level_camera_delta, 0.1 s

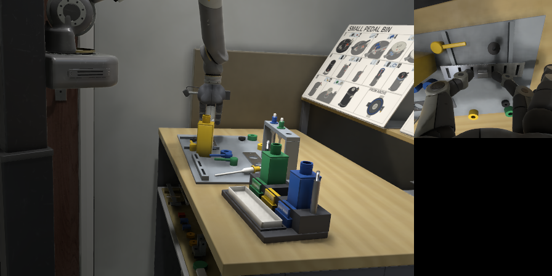R 31 360 1550, 0 100 0, 2 0 100, 39, tips 0 -33 176, 30 125 157, 0 30 178, -30 124 157. Base. Camera 1234, 2 24 97, 100 -6 0

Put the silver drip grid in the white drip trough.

R500503500500500500501t500500500i500500500m500500500r500500500 B500500500
